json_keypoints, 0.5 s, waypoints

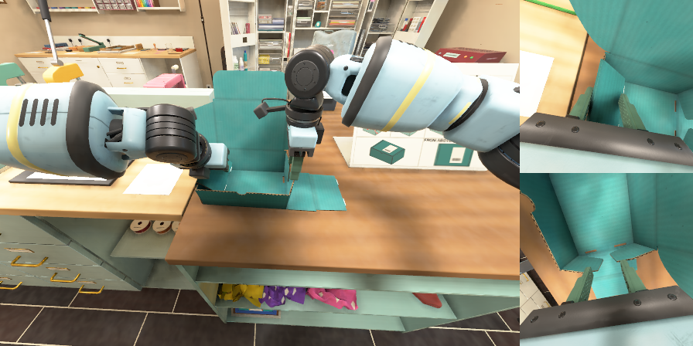R 554 -84 944, 1 0 -100, 100 -7 1, 50. L 583 119 917, 59 -7 -80, -7 -100 4, 47. Base. Head 0 42. Camera 225 -1 1219, 74 0 -67, 0 -100 0
{"right": {"points": [552.6, -84.2, 1064.2, 518.9, -81.5, 943.8, 588.5, -86.5, 944.5]}, "left": {"points": [512.4, 127.7, 1013.7, 581.0, 86.1, 918.4, 585.5, 152.6, 916.0]}, "base": [0.0, 0.0, 0.000], "head": [0.000, 0.734]}

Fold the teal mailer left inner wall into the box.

{"right": {"points": [554.4, -83.7, 1062.9, 520.3, -81.0, 942.7, 590.0, -86.0, 943.1]}, "left": {"points": [516.6, 132.8, 984.8, 583.3, 100.4, 886.4, 586.7, 156.7, 886.2]}, "head": [0.002, 0.734]}
